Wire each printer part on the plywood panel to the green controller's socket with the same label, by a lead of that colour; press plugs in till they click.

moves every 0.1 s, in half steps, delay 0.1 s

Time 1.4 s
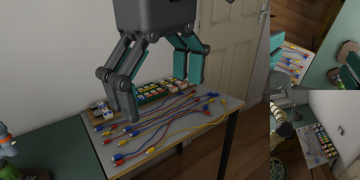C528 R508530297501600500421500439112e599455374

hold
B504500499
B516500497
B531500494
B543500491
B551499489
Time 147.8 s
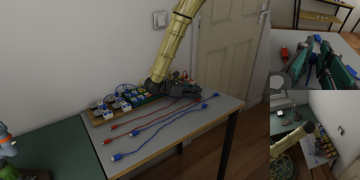C528 R568604428595531509508502400016e568480408

R466462483524504528500e518432478
R455472479523506530500
R448482478522506531500
R446488477522508531500
R445490476522508531500e503460477
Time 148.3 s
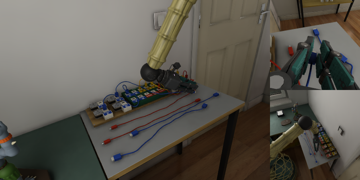C528 R559596424585551514502523403016e572464403

R445492476520508531500e506464480
R444492478519510532500e506464479
R444494478519512534500e506466479
R442492477519512534500e506466479
R444492478517512533500
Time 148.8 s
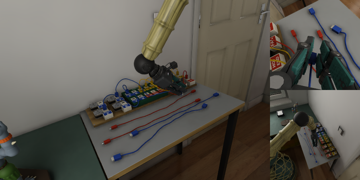C528 R544594418568571519484540410016e572454396

R444494478515514532500
R444494478514514534500
R441494479512514533500
R441494479512516533500e505478482
R441494479511518535500
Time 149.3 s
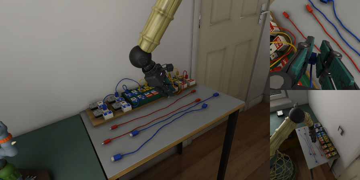C528 R527592411545586524458544421016e572445389

R441496479509516536500
R440496481507516535500
R439496483507518535500
R439498487505518534500e497486480
R442498491503518533500e495490484
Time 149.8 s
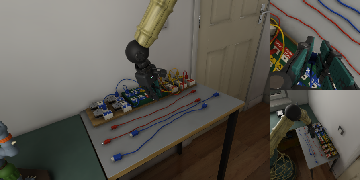C528 R511592406520595526433532433016e571440382

R443502498502518535500e493492483
R443506507502518535500e488496483
R444514526501518534500e489506495
R448522554499518533500e489520512
R458524564497514528500e494526524
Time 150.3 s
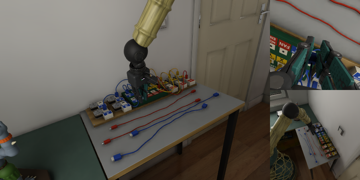C528 R495593409495596526416510446016e568442381

R469516561500508518500e500526527
R482506540e501518521
R491500518501500503500
R498500504
hold
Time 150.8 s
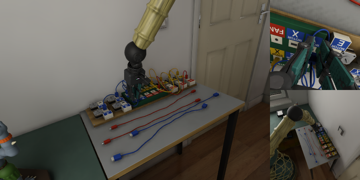C528 R489596420486596526413500451016e569446386

hold
R500504500
R500510500500502500500
R507508504
R514502507
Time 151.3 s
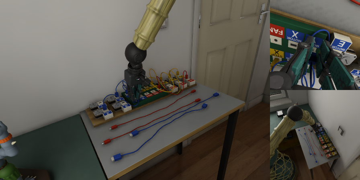C528 R490598420486596526412500452016e568446385

hold
R502500501
R496504498501500498500
R496506498
R500512500
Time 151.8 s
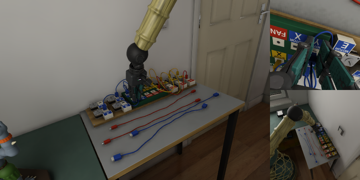C528 R491598421486596526412500452016e568446385

R502522501498500499500
R502528501496500498500
R502530501495500497500
hold
R501524498
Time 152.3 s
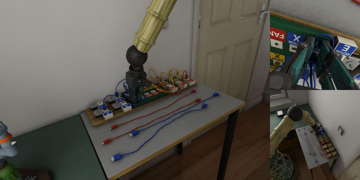C528 R491600421487596525413501452016e567448386

R501514498500502500500
R501506498502502501500
R501504498
hold
hold
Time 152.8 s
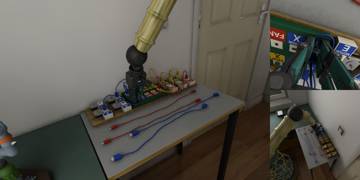C528 R491600421487596525412501452016e567448386

R501504498501500503510
R501504498501500503509
hold
hold
R500488500504498497500
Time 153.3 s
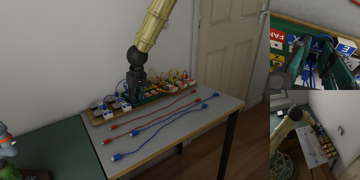C528 R491600420486596525413500452025e567447386

R504464497507492495500e511476488
R506432492510486489500
R511408488513482484500
R513400484514476478500
R514408480515474474500e529450465
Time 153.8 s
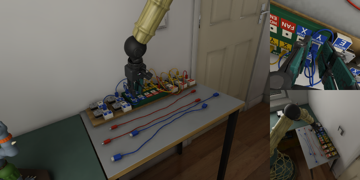C528 R493588419491595531418510444025e571439381

R516424477514474473500
R519446472514476473500
R523466469512476472500
R524482465513474471500
R530494468510476471500
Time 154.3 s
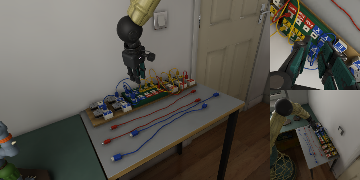C528 R497570412504591542439535429025e574429370

R540506471510478471500e482496469
R548510477509478469500
R556514479507476468500e488498480
R563514483507478468500e500504509
R568518485506480470500e502506514
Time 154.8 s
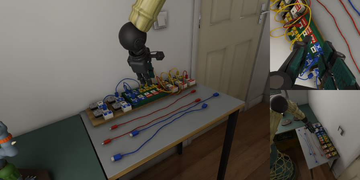C528 R509571405518583552468555423025e571427362

R573522490505480469500e495506502
R575522489504480466500e498512517
R575522489504480466503e501516530
R578524492504482466500e491516513
R581526492502482465500e479516498
